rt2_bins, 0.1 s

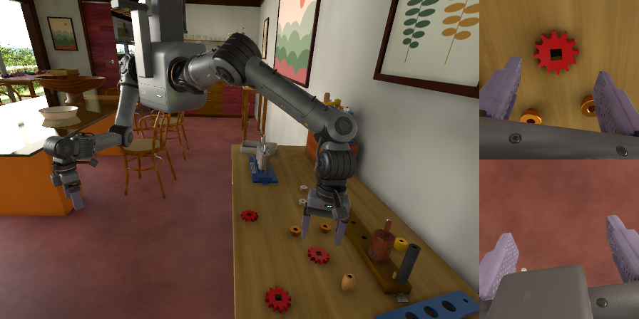R 461 42 784, 0 0 -100, 0 -100 0, 94. L 86 819 870, 0 0 -100, 46 -89 0, 74. Base. Camera 617 1002 1303, -68 -62 -40, -68 73 4

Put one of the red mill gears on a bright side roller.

0 128 128 128 128 128 128 0 128 129 122 128 128 128 54 128 128 128
